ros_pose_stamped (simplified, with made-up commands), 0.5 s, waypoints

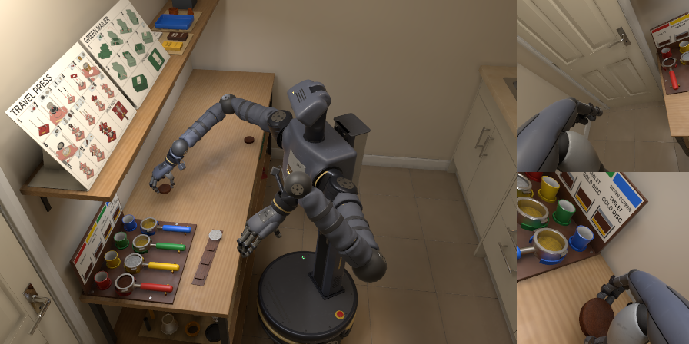R 575 -406 97, 0 0 -100, 100 -4 0, 51, tips 15 12 125, 24 78 126, 6 78 125, -10 42 56, -22 42 51. L 420 351 484, 0 0 -100, -100 0 0, 96, tips 15 12 123, 21 -106 124, 4 -106 125, -13 -107 122, -28 -104 102. Base. Camera 727 1073 1440, -29 -69 -66, -92 40 -1
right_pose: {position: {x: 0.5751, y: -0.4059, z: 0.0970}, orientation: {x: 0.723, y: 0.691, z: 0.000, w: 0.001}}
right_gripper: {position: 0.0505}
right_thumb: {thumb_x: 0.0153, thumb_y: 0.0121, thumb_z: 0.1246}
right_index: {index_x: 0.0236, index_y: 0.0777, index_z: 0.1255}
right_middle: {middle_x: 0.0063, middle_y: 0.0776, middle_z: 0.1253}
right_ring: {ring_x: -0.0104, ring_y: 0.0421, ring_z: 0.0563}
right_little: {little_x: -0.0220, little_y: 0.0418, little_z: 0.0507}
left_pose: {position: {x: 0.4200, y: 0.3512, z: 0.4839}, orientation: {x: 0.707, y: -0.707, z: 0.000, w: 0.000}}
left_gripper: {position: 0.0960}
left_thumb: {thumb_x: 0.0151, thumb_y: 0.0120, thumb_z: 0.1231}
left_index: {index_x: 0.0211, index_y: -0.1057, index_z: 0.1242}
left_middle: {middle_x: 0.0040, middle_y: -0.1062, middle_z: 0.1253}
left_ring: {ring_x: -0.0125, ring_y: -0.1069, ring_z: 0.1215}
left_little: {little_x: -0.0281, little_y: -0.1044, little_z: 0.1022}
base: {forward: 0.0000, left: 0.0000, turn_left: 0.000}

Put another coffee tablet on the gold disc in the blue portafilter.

right_pose: {position: {x: 0.6533, y: -0.3072, z: 0.0971}, orientation: {x: 0.668, y: 0.744, z: 0.002, w: -0.001}}
right_gripper: {position: 0.0355}
right_thumb: {thumb_x: 0.0158, thumb_y: 0.0240, thumb_z: 0.1236}
right_index: {index_x: 0.0227, index_y: 0.0704, index_z: 0.1246}
right_middle: {middle_x: 0.0063, middle_y: 0.0715, middle_z: 0.1242}
right_ring: {ring_x: -0.0106, ring_y: 0.0423, ring_z: 0.0562}
right_little: {little_x: -0.0216, little_y: 0.0418, little_z: 0.0505}
left_pose: {position: {x: 0.4199, y: 0.3511, z: 0.4841}, orientation: {x: 0.707, y: -0.707, z: 0.000, w: 0.000}}
